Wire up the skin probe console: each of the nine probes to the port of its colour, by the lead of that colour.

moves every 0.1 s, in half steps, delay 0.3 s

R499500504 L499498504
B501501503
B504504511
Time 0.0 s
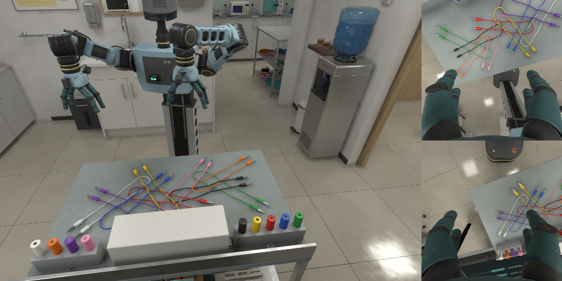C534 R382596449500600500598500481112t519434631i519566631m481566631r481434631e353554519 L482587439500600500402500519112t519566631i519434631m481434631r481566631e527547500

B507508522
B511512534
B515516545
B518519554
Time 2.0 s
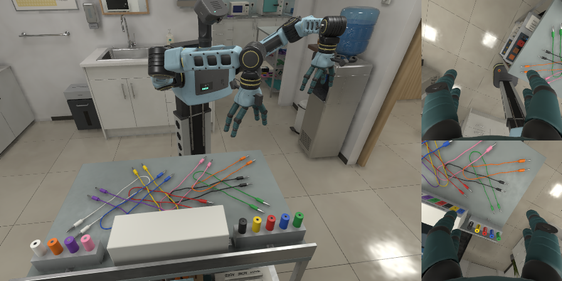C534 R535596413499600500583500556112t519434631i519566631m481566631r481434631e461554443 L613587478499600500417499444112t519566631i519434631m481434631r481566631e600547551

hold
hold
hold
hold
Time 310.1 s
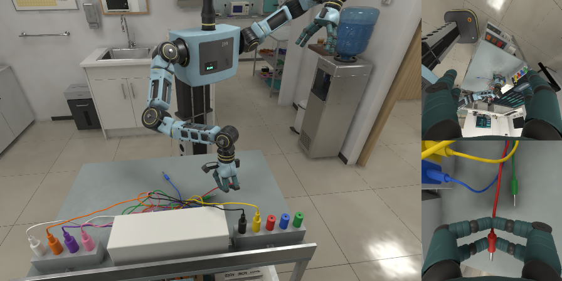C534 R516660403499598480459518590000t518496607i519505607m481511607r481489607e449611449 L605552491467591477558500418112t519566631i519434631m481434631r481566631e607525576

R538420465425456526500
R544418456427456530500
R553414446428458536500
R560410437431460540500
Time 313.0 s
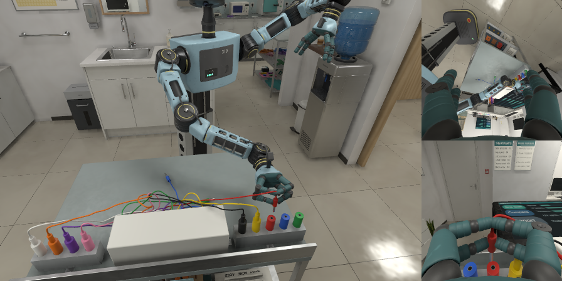C534 R552630361509500400400500491000t519496606i519505607m481511607r481489607e478605443 L605561492467591477558500418112t519566631i519434631m481434631r481566631e607533576

hold
L498500500
hold
R496500501500500502500
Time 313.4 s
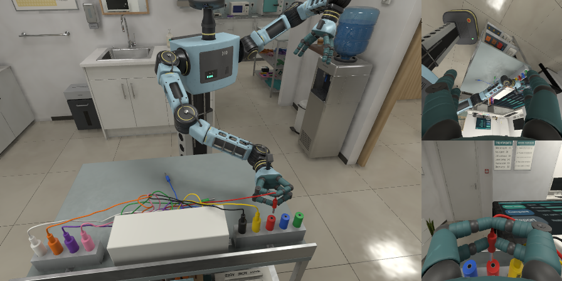C534 R551631361509500400400500491000t519496606i519505607m481511607r481489607e478607443 L605562492467591476558500418112t519566631i519434631m481434631r481566631e607535576

R495508497503500506500
R497516494505500507500
R497520494
R498520498503500504500
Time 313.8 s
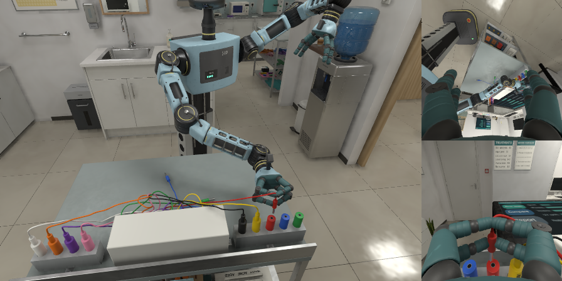C534 R551631361509501400400499491000t519496606i519505607m481511607r481489607e479607443 L605562492467591476558500418112t519566631i519434631m481434631r481566631e607535576

R496518501
R496518501
R498516500
R498514502
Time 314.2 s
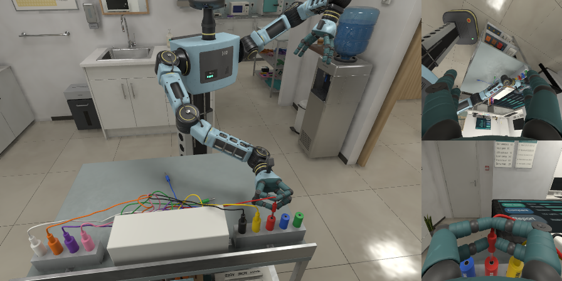C534 R551635360509503400400497491000t519496606i519505607m481511607r481489607e480607443 L605562492467591476558500418112t519566631i519434631m481434631r481566631e607535576

R498508502
hold
hold
hold
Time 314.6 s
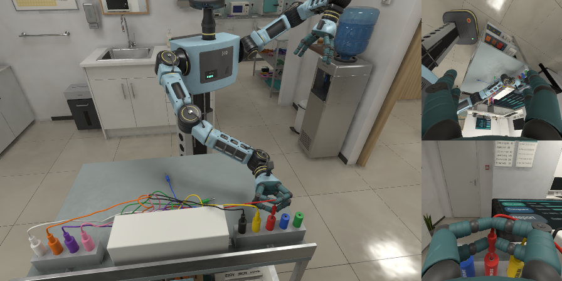C534 R552637360509503400400496491000t519496606i519505607m481511607r481489607e481608445 L605562492467591476558500418112t519566631i519434631m481434631r481566631e607535576

R496506503
R496514503
R496522503
R496524501
R498524500
R498526500
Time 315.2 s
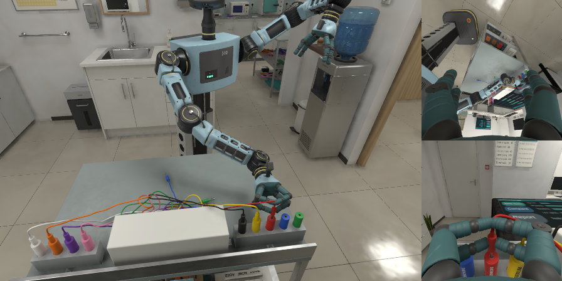C534 R551639360509503400400496491000t519496606i519505607m481511607r481489607e482608445 L605562492467591476558500418112t519566631i519434631m481434631r481566631e607535576

R498526500
R496524501
hold
hold
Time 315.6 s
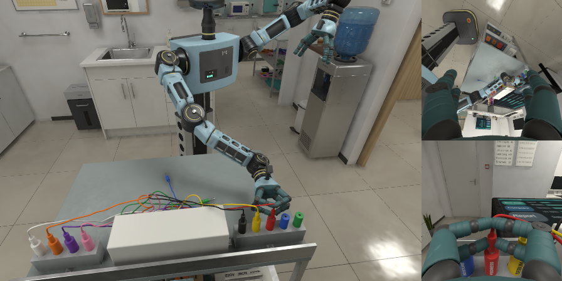C534 R551643360509503400400496491000t519496606i519505607m481511607r481489607e486609448 L605562492467591476558500418112t519566631i519434631m481434631r481566631e607535576

hold
hold
hold
hold
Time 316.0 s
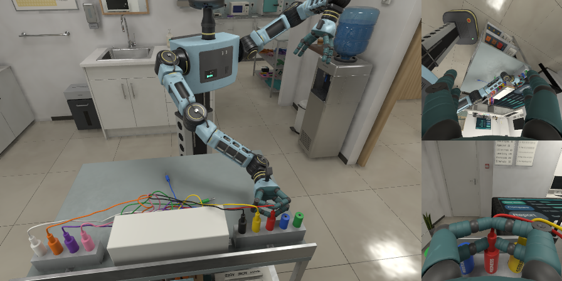C534 R552644360509503400400496491000t519496606i519505607m481511607r481489607e487609449 L605562492467591476558500418112t519566631i519434631m481434631r481566631e607535575

R496508501
R496502501t500511490i500483482m500480482r500520482
Rt500500497i500495493m500491493r500509493
Rt500489502i500509501m500503501r500496501
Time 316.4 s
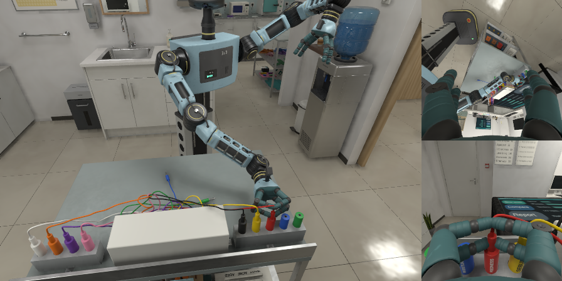C534 R552644360509503400400497491000t519496606i519505607m481511607r481489607e487609449 L605562492467591476558500418112t519566631i519434631m481434631r481566631e607535575

Rt500486503i500513502m500507502r500493502
R497502505t500486504i500514503m500507502r500493502
R496496517t500493502i500512502m500507502r500494502
R494490533500500498500t500499500i500504501m500502501r500498501
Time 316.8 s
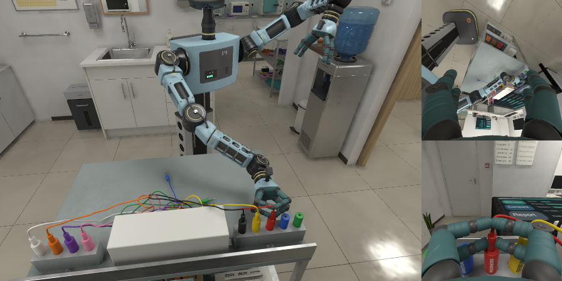C534 R552643360509503400400496491000t519493606i519506606m481512607r481488607e486609448 L605562492467591476558500418112t519566631i519434631m481434631r481566631e607535575

R489486550500500488500
R486484556505500475500i500498500
R481484551507500451500
R477488539513500430500
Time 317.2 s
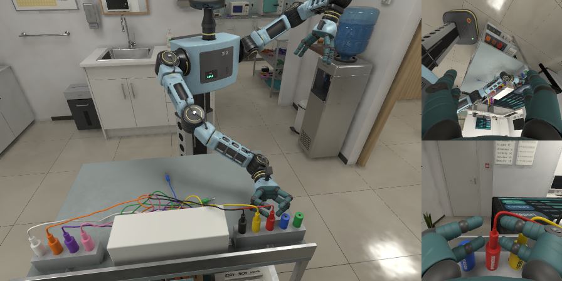C534 R552644362509503400400497491023t519481609i519520609m481519609r481481609e483610447 L606562491467591477558500418112t519566631i519434631m481434631r481566631e607535576

R474490528514502413500
R469492520517502407500
R464494519517502407500
R460494518519502406500
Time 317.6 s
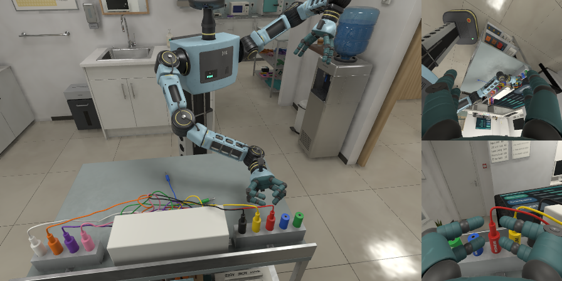C534 R549641371511506401404527491020t519482609i519518609m481518609r481482610e472613445 L605562492467591476558500418112t519566631i519434631m481434631r481566631e607535576

R456494518520502408500
R454494516520502408500
R454496516522504408500
R452496517524504408500
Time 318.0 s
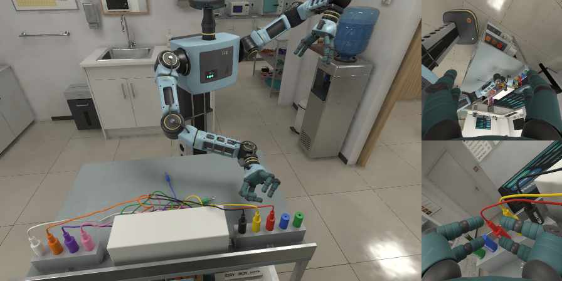C534 R544641374514510401427569497020t519482609i519518609m481518609r481482609e464616445 L605562492467591476558500418112t519566631i519434631m481434631r481566631e607535576

R452498517526504410500
R450496517526506410500
R450498517528508411500
R448498517530508411500e436502519
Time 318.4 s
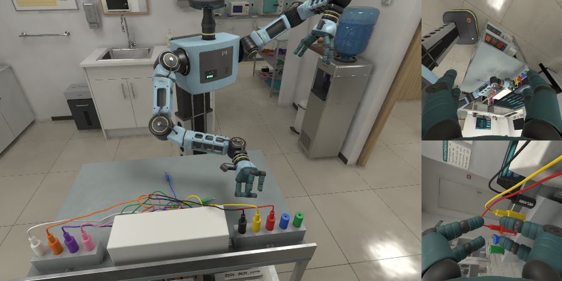C534 R537640377519514403473596509020t519482609i519518609m481518609r481482609e453619447 L605562492467591476558500418112t519566631i519434631m481434631r481566631e607535576

R448498517532508411500e436498519
R446498518534510412500
R446500520537512414500
R444500522539512414500
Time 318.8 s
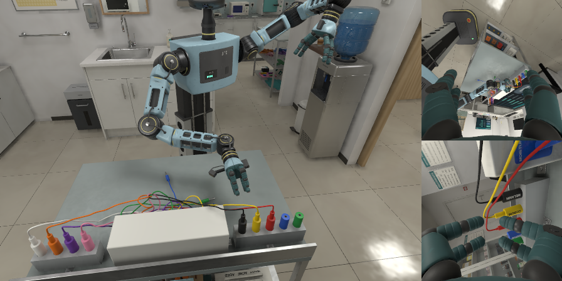C534 R527640380525519405532591527020t519482609i519518609m481518609r481482610e438620451 L605562492467591476558500418112t519566631i519434631m481434631r481566631e607535576

R444500522541514416500
R444500522541516416500
R444500522543518419500
R442502522545520419500
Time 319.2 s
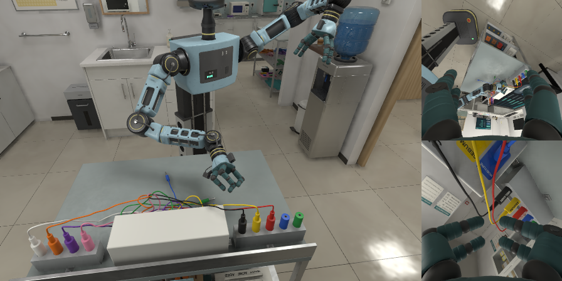C534 R518640383531526408572556540020t519482609i519518609m481518609r481482610e427619456 L605562491467591477558500418112t519566631i519434631m481434631r481566631e607535576

R443502524548522421500
R441502526550524422500
R441502528550524424500
R441502528553526428500
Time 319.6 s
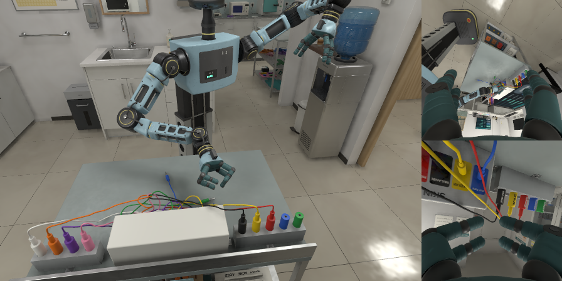C534 R510640386536532412591511541020t519482609i519518609m481518609r481482609e419617460 L605562491467591477558500418112t519566631i519434631m481434631r481566631e607535576

R442504530555530430500
R442504530557532432500
R442506532557536434500
R440506534558538438500
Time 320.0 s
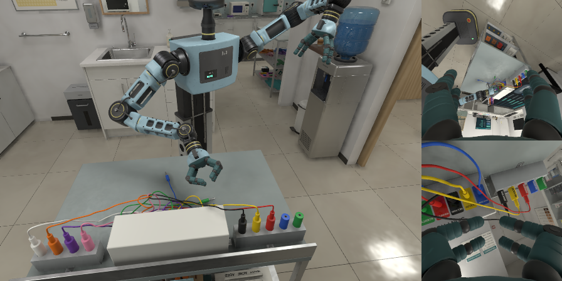C534 R501641391541541418588460524020t519482609i519518609m481518609r481482610e409613468 L605562491467591477558500418112t519566631i519434631m481434631r481566631e607535576

R440506536561540441500
R440508536561542443500
R443510538563544447500e486498556
R443510540564548451500e491502554
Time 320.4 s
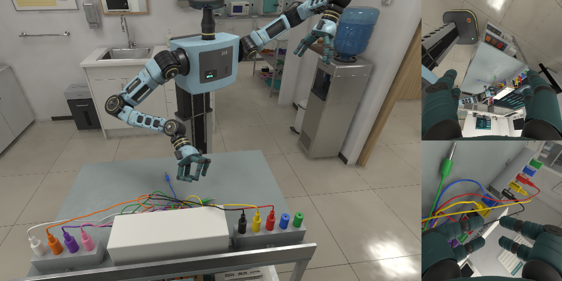C534 R491642396544551426566426488020t519482609i519518609m481518609r481482610e402612478 L605562491467591477558500418112t519566631i519434631m481434631r481566631e607535576

R443510544565550457500e497506551
R446512546565554461500e505512550
R446514548566558465500e510516545
R448516550564560469500e513518539
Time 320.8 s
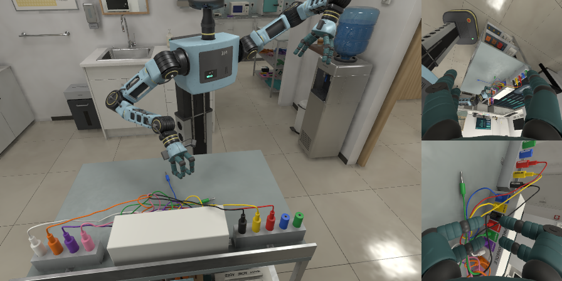C534 R481644403544563436532422446020t519482609i519518609m481518609r481482610e399612489 L605562491467591477558500418112t519566631i519434631m481434631r481566631e607535575

R449518553565564477500
R451520555564566483500
R453522557563570489500
R455524557560572494500
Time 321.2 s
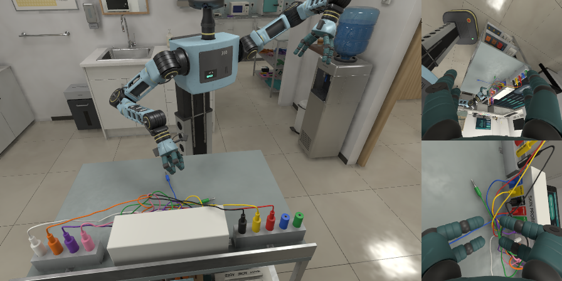C534 R471647412540577450488451414020t519482609i519518609m481518609r481482609e401614499 L605562491467591477558500418112t519566631i519434631m481434631r481566631e607535575

R458526558559574502500
R462528560556576508500
R466532559553578515500e513516480
R471534556547580520500e515518476
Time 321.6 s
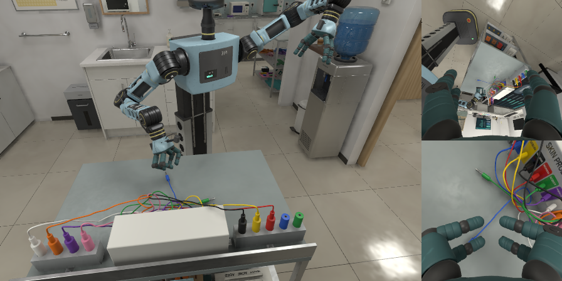C534 R462651422529590467450485415020t519482609i519518609m481518609r481482609e404618502 L605562491467591477558500418112t519566631i519434631m481434631r481566631e607535575

R478538547543578522500e515516466
R485540538538572523500e506506457
R489544526529552518500e501500464
R494544513516532512500e501500478
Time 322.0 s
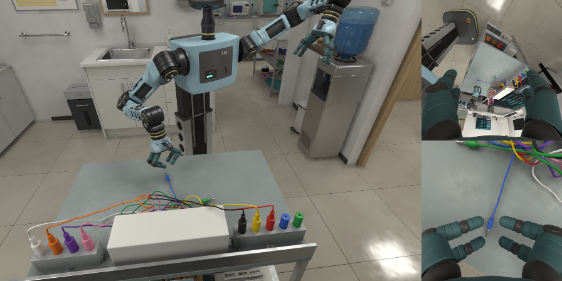C534 R457656431514598483420501440020t519482609i519518609m481518609r481482609e405620500 L605562491467591477558500418112t519566631i519434631m481434631r481566631e607535575

R497530505
R498516502
hold
R498500502500500500500
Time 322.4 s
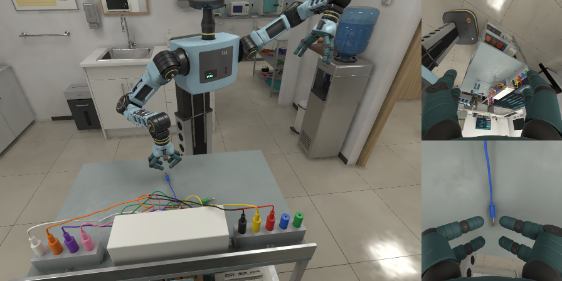C534 R455664436500600499404500471020t519482609i519518609m481518609r481482609e406621495 L605562491467591477558500418112t519566631i519434631m481434631r481566631e607535575

hold
hold
R503514492500496498500
R506530483500492498500
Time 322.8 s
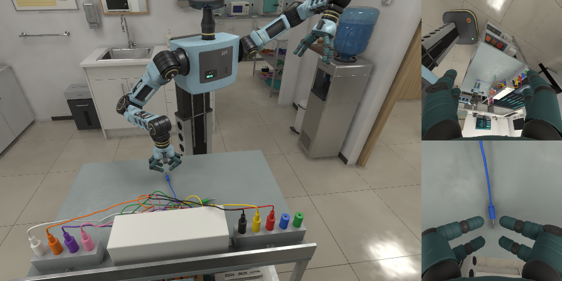C534 R454666436500600500404500473020t519482609i519518609m481518609r481482609e407621495 L605562492467591476558500418112t519566631i519434631m481434631r481566631e607535575

R510550472502486498500
R512560470500484500500
R511558476500488500500
R506550485500492500500
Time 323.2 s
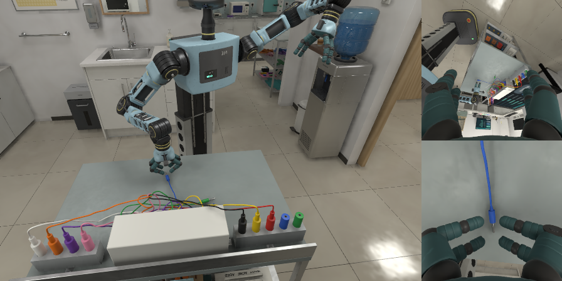C534 R455669434500600500405500470020t519482609i519518609m481518609r481482609e407621494 L605562492467591476558500418112t519566631i519434631m481434631r481566631e607535575

R501536496
R500526500
R498514502498500498500
hold
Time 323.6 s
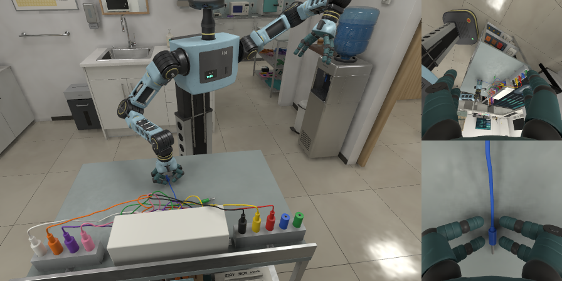C534 R457678430500600501407500463020t519482609i519518609m481518609r481482610e409623490 L605562491467591477558500418112t519566631i519434631m481434631r481566631e607535575

R498504502
hold
hold
hold
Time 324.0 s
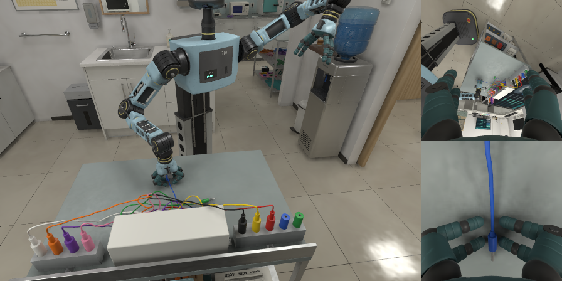C534 R457680430500600500407500463020t519482609i519518609m481518609r481482609e409623490 L605562492467591476558500418112t519566631i519434631m481434631r481566631e607535575

Rt500505500i500495500m500495500r500505500
hold
Rt500505500r500505500
Rt500505501i500496501m500496501r500505501
Rt500504501i500496501m500501501r500499501
Rt500505500i500496500r500499500
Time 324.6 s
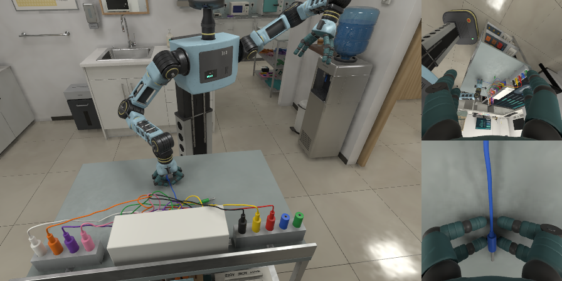C534 R457680430501600500407501463011t519487609i519514608m481514608r481486609e409623490 L605562492467591476558500418112t519566631i519434631m481434631r481566631e607535575

Rt500505500i500495500
Rt500505500i500495500
Rt500505500
Rt500503497i500495496m500494497r500506497
